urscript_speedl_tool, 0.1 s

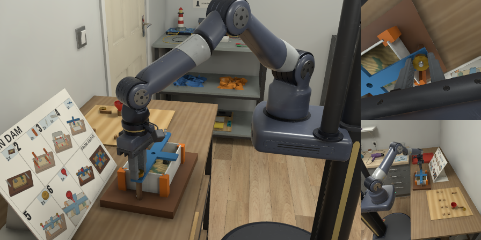R -109 539 835, 1 100 -1, -45 -1 -89, 27. Base. Camera 1492, 0 42 91, 100 -1 0

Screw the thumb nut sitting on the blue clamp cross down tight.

speedl(in_tool([0.000, 0.000, 0.000, -0.01, 0.00, 1.00]), a=5)
rq_move(254)
set_base([0.000, 0.000, 0.00])
